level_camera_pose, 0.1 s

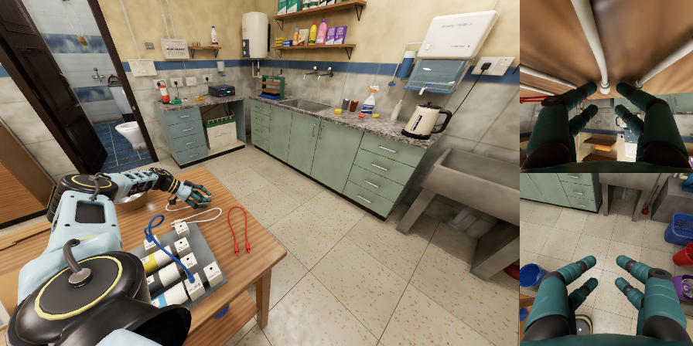R 595 257 72, 41 74 53, 79 0 -61, 26, tips 18 -21 131, 19 21 131, -19 21 131, -19 -20 131. L -244 542 577, 72 67 19, -25 0 97, 25, tips 18 21 131, 19 -20 131, -19 -20 131, -19 21 131. Base. Head 37 34. Camera 569, 0 57 82, 100 0 0
R649564268541574553579500439026t500500500i500500500m500500500r500500500 L439635394572567519475500597025t500500500i500500500m500500500r500500500 B500500500 E500500

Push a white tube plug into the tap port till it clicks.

Rr500499500 L439636394572567519475500597023t500497500i500502500m500503500r500497500 E499500
